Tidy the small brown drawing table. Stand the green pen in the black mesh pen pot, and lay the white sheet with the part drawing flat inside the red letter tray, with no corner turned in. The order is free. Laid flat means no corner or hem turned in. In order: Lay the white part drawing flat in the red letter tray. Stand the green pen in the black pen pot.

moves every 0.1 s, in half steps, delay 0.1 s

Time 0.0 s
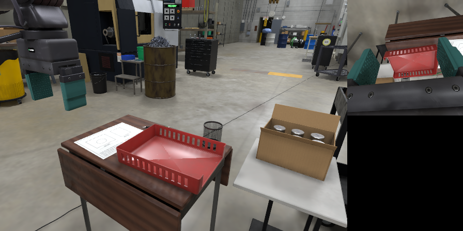C522 R444533347500600500414500552094e420484355

hold
B500497500
B500490500
B500479500
B500468500
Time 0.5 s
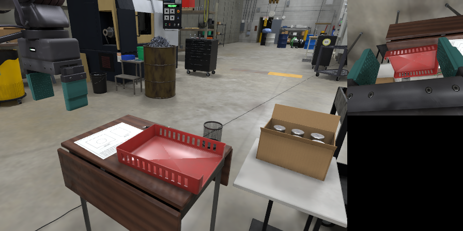C522 R446532346500600500414500552094e421484354

B500458500
B500450500
B500443500
B500437500
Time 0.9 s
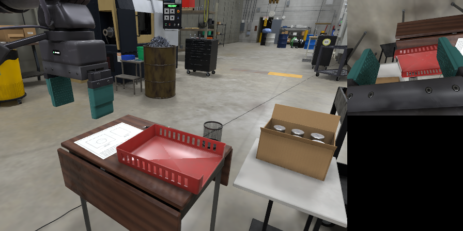C522 R461532336500600500414500552094e435484346

B500432500
B500430500
B500429500
B500430500
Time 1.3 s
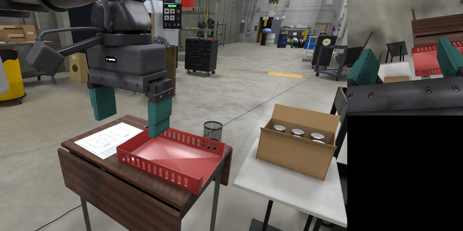C522 R482533323500600500414500552094e458484331

B500432500
B500435500
B500440500
B500449500
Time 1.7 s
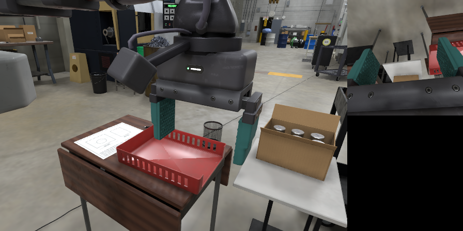C522 R509533307500600500414500552094e483484317

B500457501
B500466501
B500475500
B500486499
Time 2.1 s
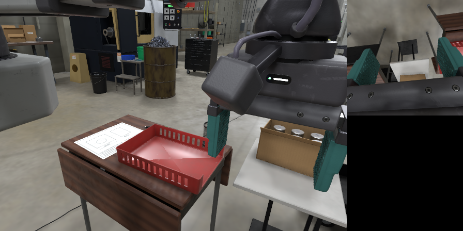C522 R524533298500600500414500552094e499484307

hold
hold
hold
hold
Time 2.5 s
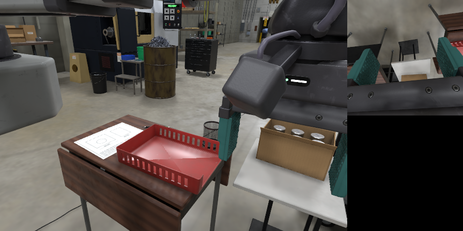C522 R525532297500600500414500552094e502484305

hold
hold
R502500506500498500460
R506500511499496498460
R510500522496490498460
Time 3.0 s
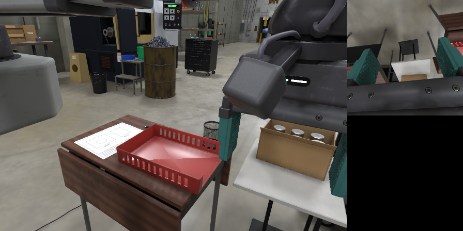C522 R526533297500600500414500551094e502484305

R514500533495484497500
R521500548493478498500
R525500560492474496460
R529498574491468495460
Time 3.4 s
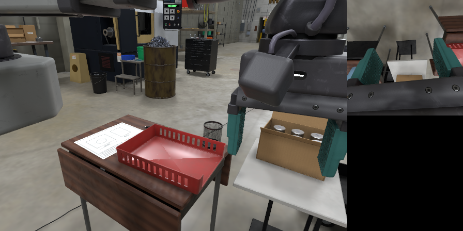C522 R528532303502600497410503543078e503484311

R529498587488462492460
R529496605487456490462
R528496617487452490500
R524494628486448489500
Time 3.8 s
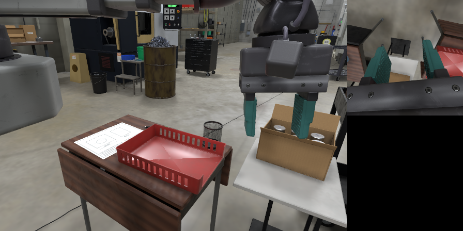C522 R534532319508599490402510520048e505484327

R520494633486446489500
R511492635486446489500
R506492637487446487500
R497490639486446486500
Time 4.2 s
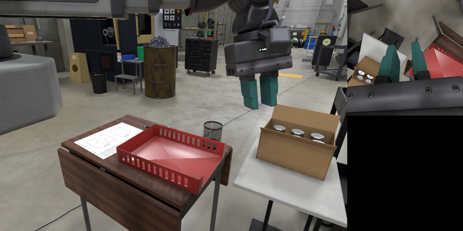C522 R538531344519597484403517484022e504484349

R490490640487446484500
R481490639489446486500
R474488637489446486500
R467488637490446485500
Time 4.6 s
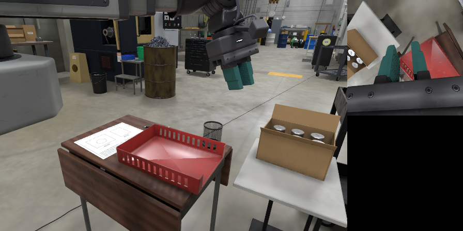C522 R537529371534593484416522450022e497484369

R462488634490448485500
R454486630490448485500
R447486628492448483500
R438486627492448483500
